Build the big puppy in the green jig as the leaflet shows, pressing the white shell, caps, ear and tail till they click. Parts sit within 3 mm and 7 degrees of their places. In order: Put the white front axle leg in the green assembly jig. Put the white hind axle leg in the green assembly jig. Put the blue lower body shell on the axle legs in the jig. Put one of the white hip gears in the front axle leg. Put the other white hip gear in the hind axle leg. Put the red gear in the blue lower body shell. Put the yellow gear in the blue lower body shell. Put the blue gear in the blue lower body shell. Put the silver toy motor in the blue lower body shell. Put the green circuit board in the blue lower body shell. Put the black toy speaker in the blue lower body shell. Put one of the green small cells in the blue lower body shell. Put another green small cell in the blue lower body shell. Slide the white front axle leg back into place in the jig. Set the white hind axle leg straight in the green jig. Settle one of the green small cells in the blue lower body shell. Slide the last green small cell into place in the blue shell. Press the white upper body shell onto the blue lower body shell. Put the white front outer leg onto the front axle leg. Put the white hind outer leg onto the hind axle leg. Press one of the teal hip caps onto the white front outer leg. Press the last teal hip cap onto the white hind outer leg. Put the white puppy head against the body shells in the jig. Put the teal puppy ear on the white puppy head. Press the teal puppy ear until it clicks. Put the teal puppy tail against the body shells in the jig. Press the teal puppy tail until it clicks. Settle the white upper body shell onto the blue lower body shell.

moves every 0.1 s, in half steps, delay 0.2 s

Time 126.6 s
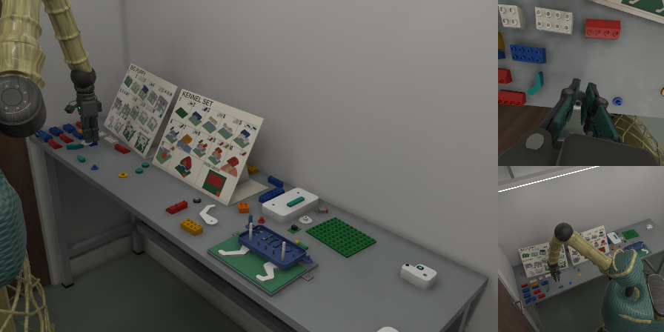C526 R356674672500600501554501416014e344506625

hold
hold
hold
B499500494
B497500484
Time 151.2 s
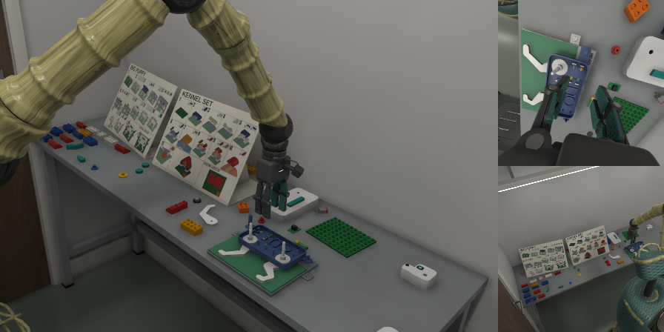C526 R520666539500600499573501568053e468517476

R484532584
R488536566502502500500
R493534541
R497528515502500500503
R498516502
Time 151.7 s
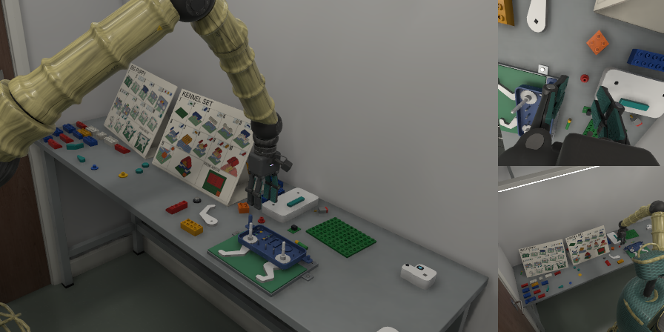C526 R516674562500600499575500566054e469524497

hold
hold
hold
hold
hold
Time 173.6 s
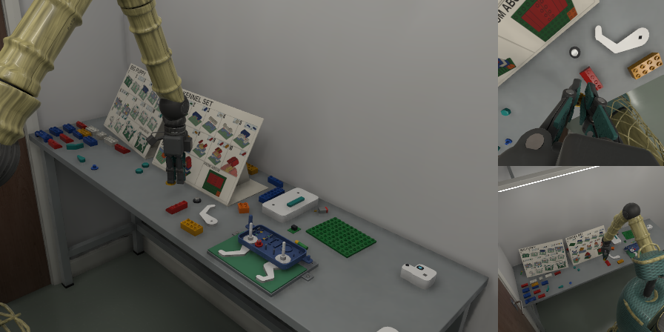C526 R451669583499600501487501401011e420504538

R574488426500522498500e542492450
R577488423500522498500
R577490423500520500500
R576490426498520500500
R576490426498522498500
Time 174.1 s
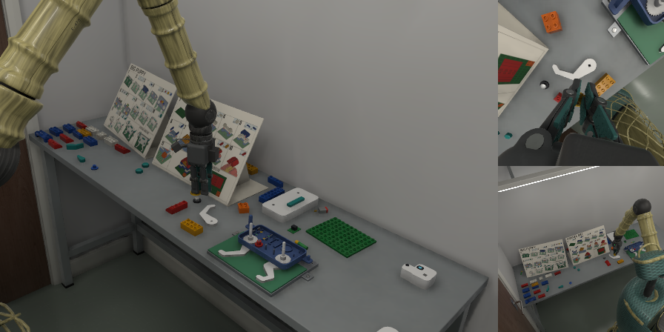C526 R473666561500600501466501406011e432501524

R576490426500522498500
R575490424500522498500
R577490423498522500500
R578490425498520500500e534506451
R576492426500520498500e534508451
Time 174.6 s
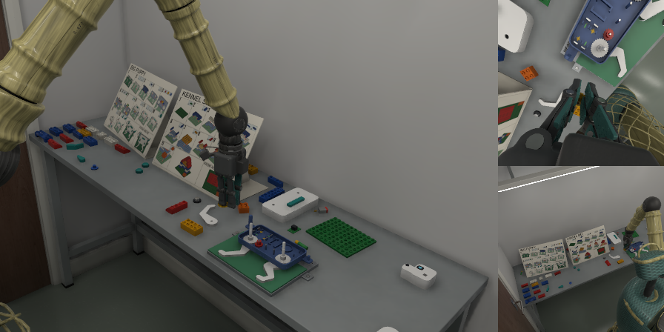C526 R496663538499600501446500416011e443502507

R576496426500522498500e532512458
R572502429498520498500e531516464
R561510441498516498500e531520475
R547520455500514498500e531522485
R530538471500510500500
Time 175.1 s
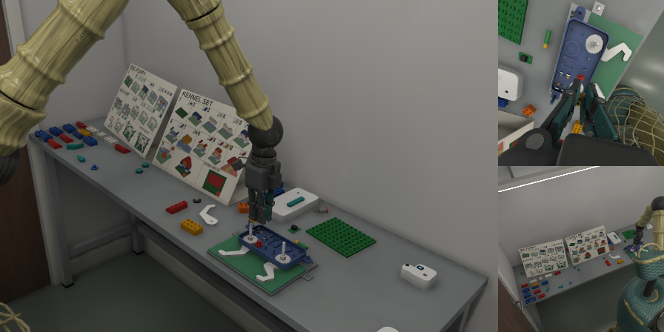C526 R516663519500600500432500427011e453505494

R515550484
R506548492500502498500
R502534498
R498516500
hold
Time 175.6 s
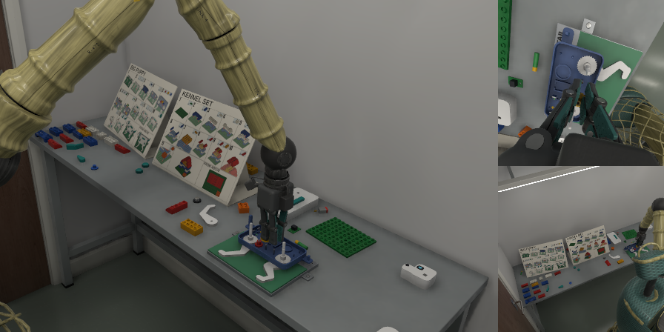C526 R521674514500600500428500431011e461512494

hold
hold
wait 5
R498502500
R498506502
R498508502
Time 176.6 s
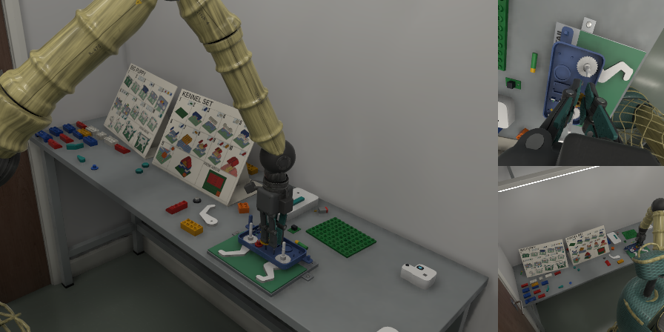C526 R521675514500600500428500431011e462514495

R500510502
R500510500
R498510500
R498510500
R500512500
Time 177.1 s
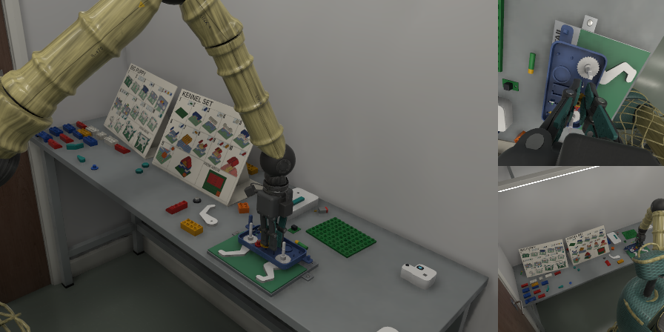C526 R521678514500600500428500431011e463516496

R500510500
R498510500
R498510500
R500510500
hold
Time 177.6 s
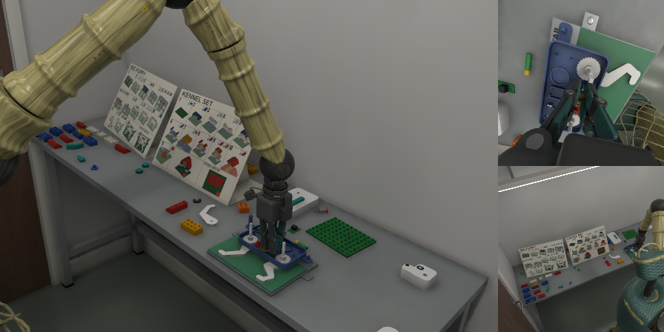C526 R521681514500600500428500431011e465518496

R498498500
hold
hold
hold
hold
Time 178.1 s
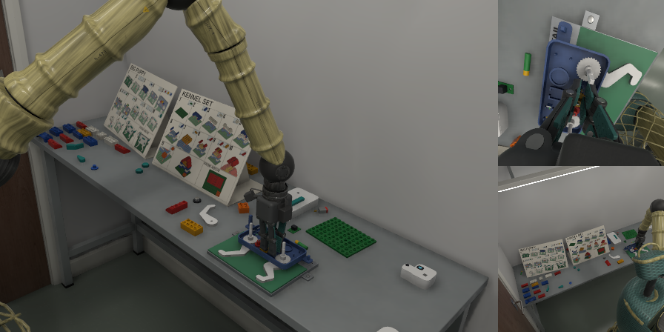C526 R521682514500600500428500431011e465518497

R500500500
R500500500500500500510
hold
hold
hold
hold
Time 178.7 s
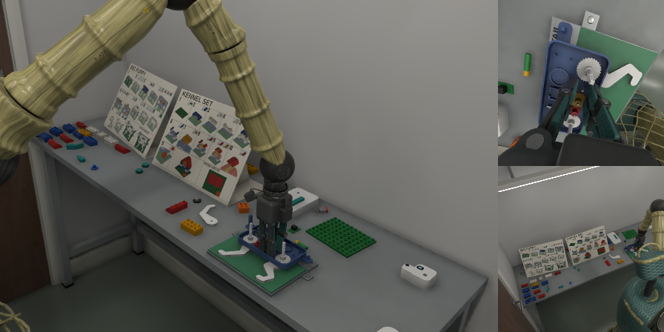C526 R521682514500600500428500431021e465518496

hold
R498470500
R496440501
R488422509500498500500
R474424520500498500506
R453446539500496500500
R435472556498494500507
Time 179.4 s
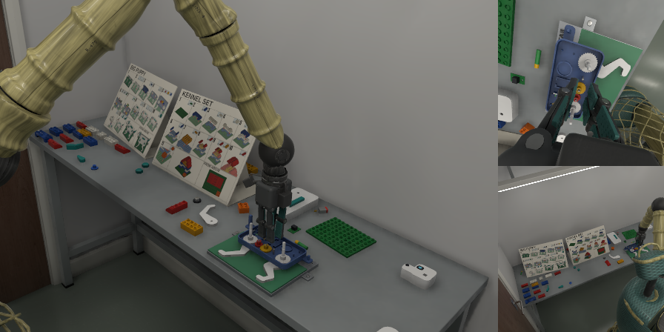C526 R519669515500600500429500430021e459511495

R423490567498492500500
R418498572500492500503e461484544
R418502572500492500500e463488543
R417504570500494502503
R417508570500494502500
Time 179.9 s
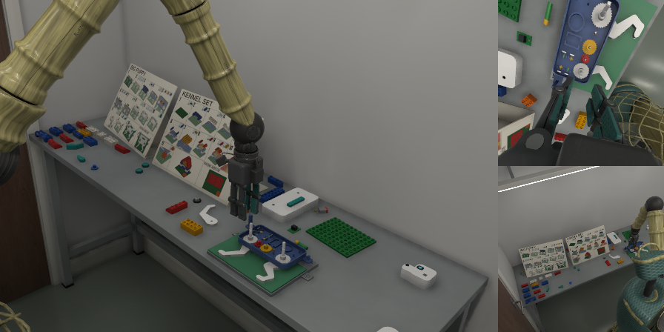C526 R500664532501600500433500426034e445502505

R417508570500492500500
R417506570500492500503
R418506572502492502505
R417508570502492502500
R419508569500492502503
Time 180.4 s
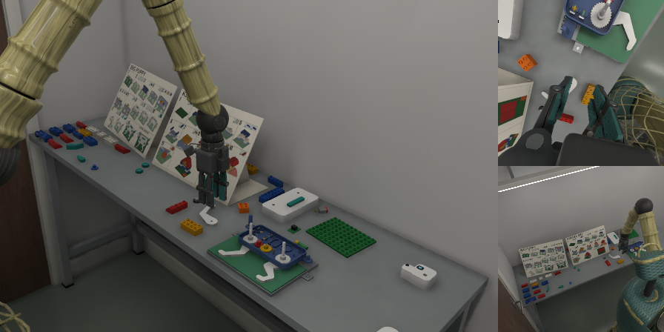C526 R475666554500600499439500421043e430500523

R418508572500492500500
R418508572502492500503
R417508570502492502500e455504539
R419506569500494502500e455506539
R421508569500492502503e450508542
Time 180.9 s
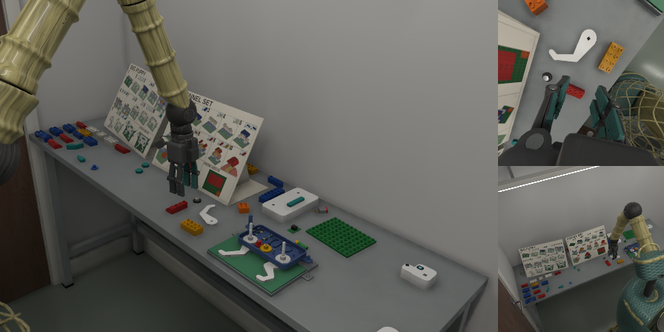C526 R454669571501600500445500417049e418501536

R420508571500492500505e446510543
R418508572502492500500e443512539
R418506572502492502503e443512537
R419508569500494502500e443514537
R420508571500494500503
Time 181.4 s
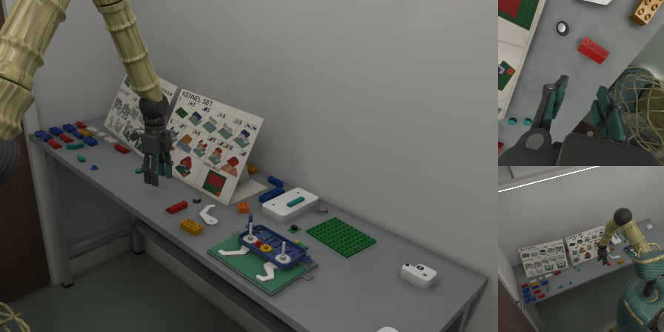C526 R432671591501600500451500413056e402504548

R418508572502492500500
R420508571502492502500
R420508571500492502500
R420508571500492500505e447522528
R418508572502492500500e468522523
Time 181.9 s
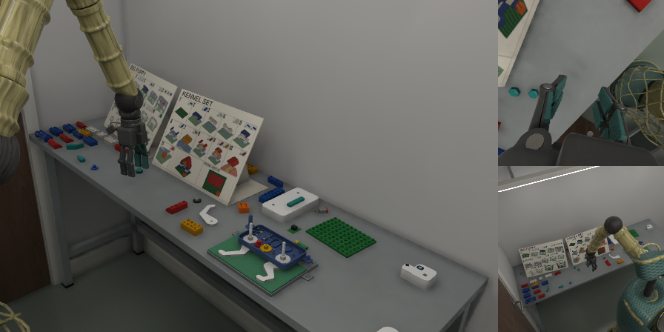C526 R409673610500600500457500410060e384509559

R418508572502492502503e490522521
R419510569500492502500e502524520
R419510569500492502500e507528523
R421510569502492502500e512530524
R425506566502494500504e515530523
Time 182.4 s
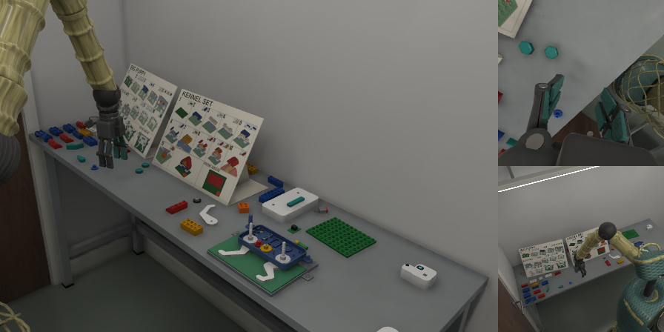C526 R384676631500600499464499407068e375517567

R437506555502494500500e521530520
R454504541e512524516
R476502522500498502500e502512510
R491500506e501504504
Re502500500
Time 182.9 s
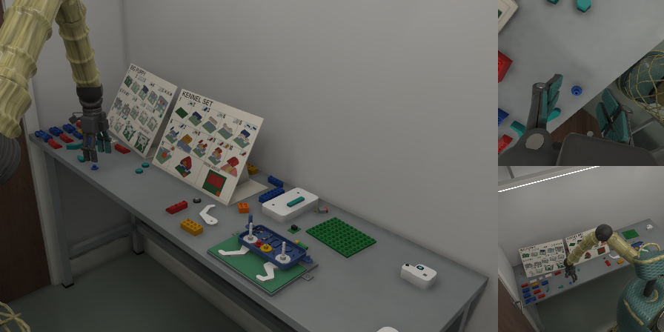C526 R369678644500600500468500405072e377523571

hold
hold
R500500500
hold
hold
hold
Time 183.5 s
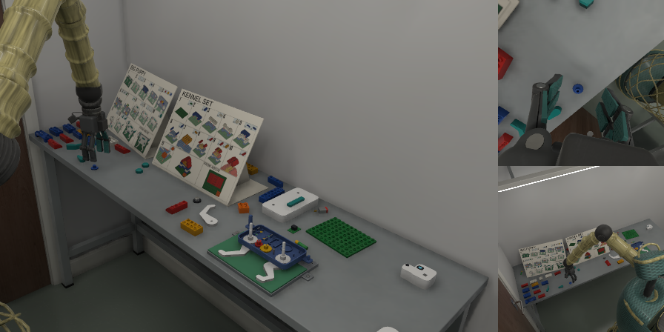C526 R369678644500600500469500405072e377524572

hold
hold
R502500500
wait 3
R500508502500492500476
R501516504500482500460
R503518505500482500460
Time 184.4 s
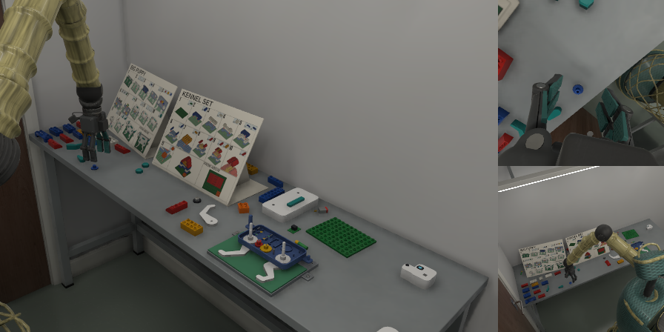C526 R369678644500600500469500405072e378524572

R503516505500484500474
R500524502500486500500
R500532502502490500500
R500532502
R500526500500498500500
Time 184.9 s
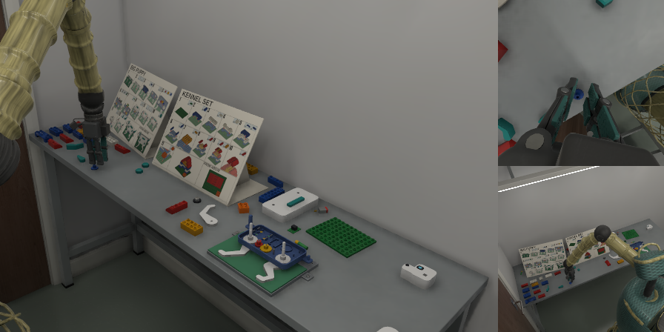C526 R370684645500600500484500401023e381528575

R500514500
hold
hold
R498500498500500500484
hold
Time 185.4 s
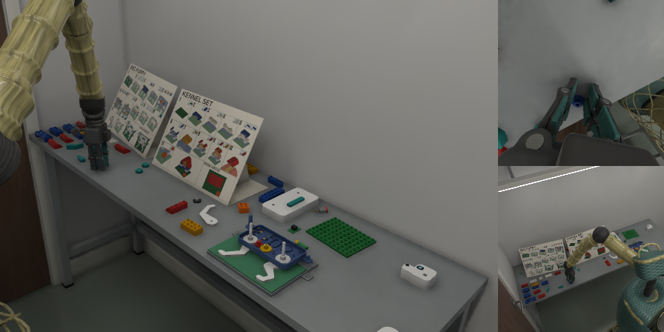C526 R370689646500600500486500401023e381532577

hold
hold
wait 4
R500472500e508482488
R505448497e511464475
R524442480500498500500e523454466
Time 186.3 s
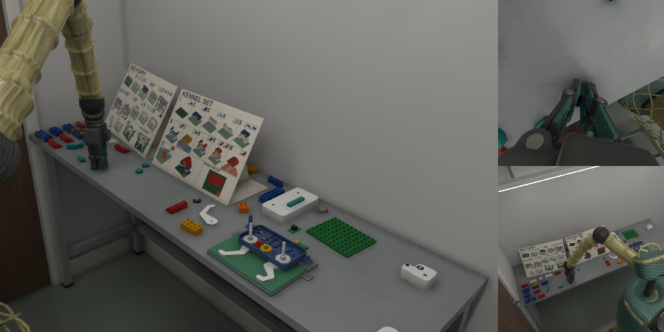C526 R370689646500600500486500401011e380532577

R546450459500494500500e540452460
R565466444500490500500e554456457
R579480433498490500500
R583488430498490500500
R585488430498488500500
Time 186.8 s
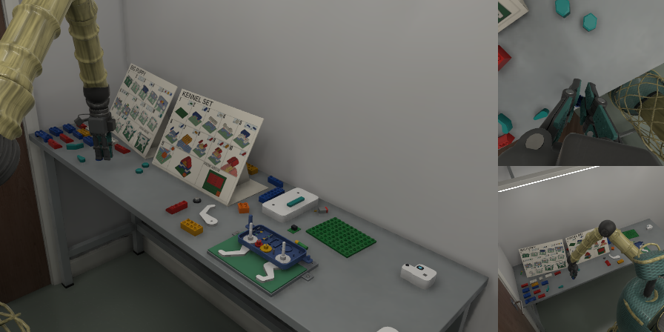C526 R379676638500600501490501401011e389520567

R584490428498488500500e568474456
R584490428500488498500e567476452
R584492428500488498500e563480451
R583492430498488500500
R583490430498488500500
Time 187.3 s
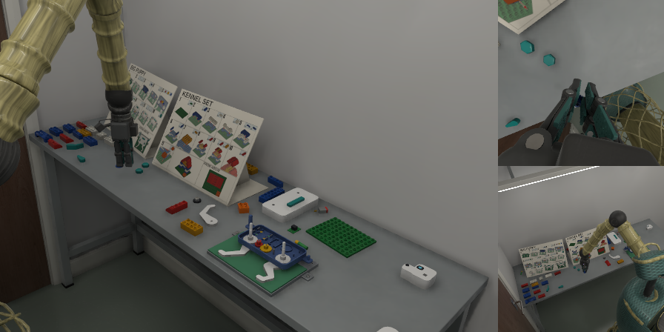C526 R403673618500600501501501400011e407512555

R582492428500490500500
R582490428500490498500e560486439
R583490430498488498500
R583492430498488500500
R585492430500488500500
